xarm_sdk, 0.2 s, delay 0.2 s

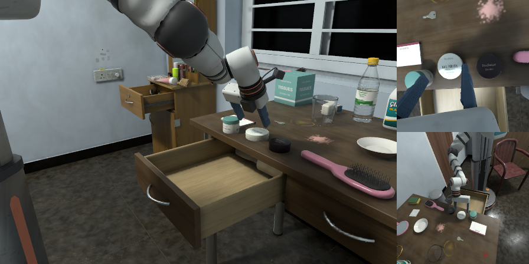R 378 -521 807, 42 -30 -86, -59 -81 0, 84. Camera -427 -505 1079, 91 20 -36, 21 -98 -2
arm.set_servo_cartesian([377.5, -521.4, 806.6, -180.0, -31.0, -35.8])
arm.set_gripper_position(744)

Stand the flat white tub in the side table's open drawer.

arm.set_servo_cartesian([386.8, -528.1, 780.6, -179.9, -31.0, -36.4])
